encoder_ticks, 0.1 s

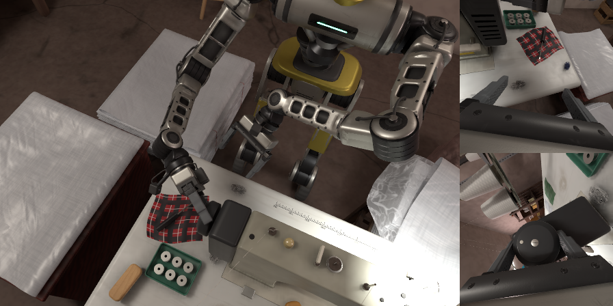R joints 32 22 -22 80 92 -45 44, 603 -86 185, 55 82 -17, -30 1 -95, 81. L joints 91 -1 -119 110 -147 69 -72, 392 -103 101, 62 -29 -73, -43 -90 0, 110. Torso joints 402. Camera 802 13 926, -45 -15 -88, -41 91 5
2412,2301,1797,2962,3099,1532,2552,81,3078,2035,694,3301,372,2838,1233,110,402

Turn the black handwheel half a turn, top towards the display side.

2366,2252,1860,2942,3176,1540,2285,71,3078,2034,694,3301,372,2839,1233,110,402
